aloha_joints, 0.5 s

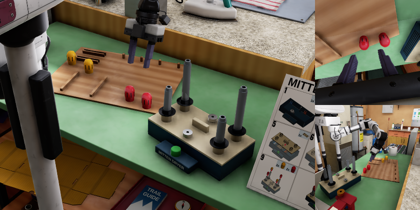R joints -42 109 100 101 57 90 -49, 670 -64 128, -34 2 -94, -7 -100 1, 45. Torso joints 611. Base. Camera -363 -627 768, 75 36 -56, 45 -90 2
[-0.734, 1.908, 1.737, 1.761, 0.989, 1.574, -0.864, 0.41, 0.611, 0.000, 0.000, 0.000]

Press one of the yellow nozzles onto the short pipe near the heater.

[-1.014, 1.924, 1.719, 1.830, 1.168, 1.460, -0.670, 0.41, 0.611, 0.000, 0.000, 0.000]
